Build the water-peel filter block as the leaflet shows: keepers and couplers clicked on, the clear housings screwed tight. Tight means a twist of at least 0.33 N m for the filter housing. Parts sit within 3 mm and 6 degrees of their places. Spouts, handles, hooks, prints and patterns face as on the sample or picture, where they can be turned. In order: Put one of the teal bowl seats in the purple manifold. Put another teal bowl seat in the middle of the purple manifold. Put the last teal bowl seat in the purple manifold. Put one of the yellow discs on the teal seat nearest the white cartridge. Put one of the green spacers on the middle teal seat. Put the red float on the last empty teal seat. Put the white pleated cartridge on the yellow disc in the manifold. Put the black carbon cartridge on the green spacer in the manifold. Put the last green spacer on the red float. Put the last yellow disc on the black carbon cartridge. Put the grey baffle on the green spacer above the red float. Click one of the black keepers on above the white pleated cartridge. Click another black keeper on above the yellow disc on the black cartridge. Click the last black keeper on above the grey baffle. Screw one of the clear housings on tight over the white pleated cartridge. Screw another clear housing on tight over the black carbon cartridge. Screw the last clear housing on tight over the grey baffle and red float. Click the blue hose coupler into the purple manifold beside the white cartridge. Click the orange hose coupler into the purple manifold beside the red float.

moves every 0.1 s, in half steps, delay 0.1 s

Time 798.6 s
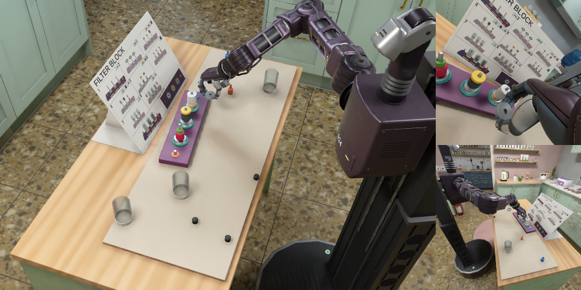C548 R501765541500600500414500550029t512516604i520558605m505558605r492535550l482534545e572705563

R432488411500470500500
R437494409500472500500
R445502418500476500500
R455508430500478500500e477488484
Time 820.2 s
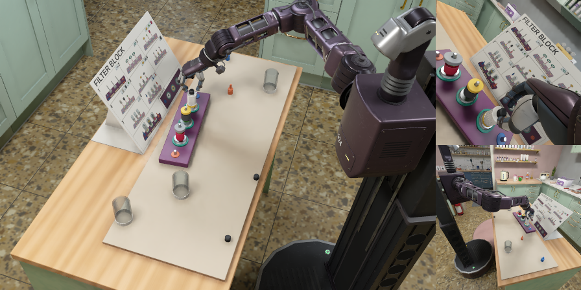C548 R488766549500600500400500500025t512520604i520558605m505558605r492534555l482533549e570704562

hold
R499506496
hold
hold
Rt500504500i500495500m500495500
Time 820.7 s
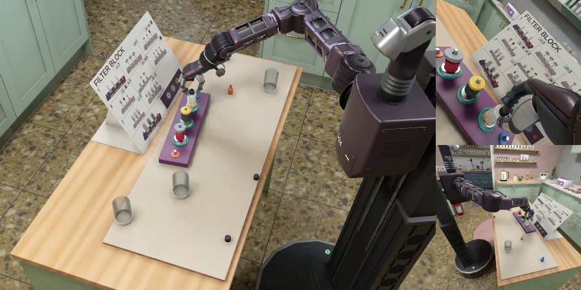C548 R488768549500600500400500500025t512520604i520558605m505558605r492534555l482533550e570705562

hold
Rt500504500m500495500
Rt500503500i500495500m500495500
Rt500503500i500495500m500495500
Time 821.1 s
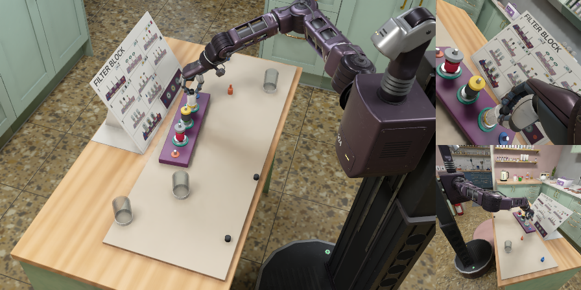C548 R488768549500600500400500500016t513524604i520553605m505553605r492534555l482533550e570705562

Rt500503500i500495500m500500499
Rt500503500i500495500m500501499
Rt500501500i499499500m500497499
Rt501506498i499497498m500493498r500500499
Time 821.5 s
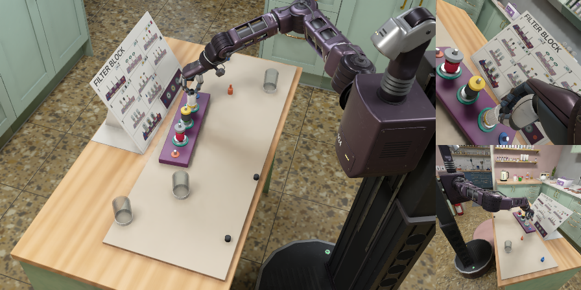C548 R488768549500600500400500500012t513526604i521549606m505553605r492534555l482533550e570705562

Rt501510497i498495498m500491498r500500497l500500498
hold
R499500496
R499498496i499495498m499493497r500500498l500500498
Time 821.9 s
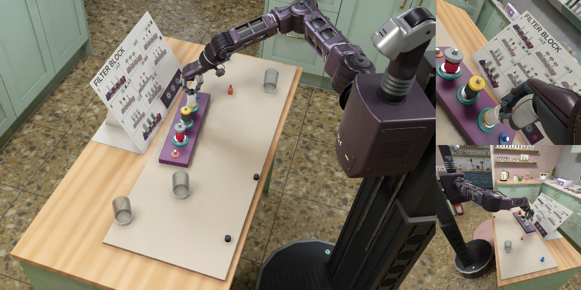C548 R488768549500600500400500500010t513527604i520548605m506551606r492534553l482533548e570705562

Rr500500498
Rt500511497i499494498m499492497r500500498l501500498
Rt501513496i499494498m500492496r500500498l501501498
Rt501514495i499493497m500491496r500500498
Rr500500498l500500498
Rr499501498l500500498
Rt500514495i498494498
